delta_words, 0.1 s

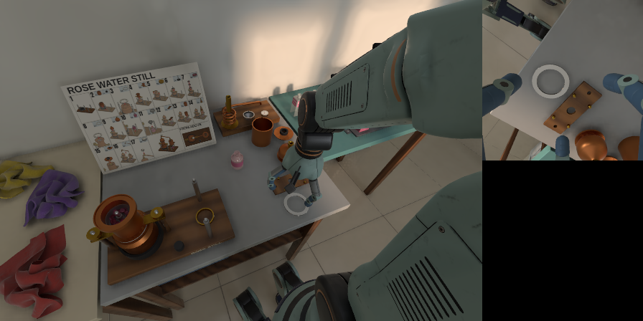R 144 497 311, -1 100 0, -51 -1 86, 98, tips 0 -57 147, 49 28 147, -50 28 147. Base. Camera 627, 0 78 63, 100 0 0

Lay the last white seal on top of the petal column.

R right 26 down 44 away 8 cw 5 open 1t500500500i500500500m500500500
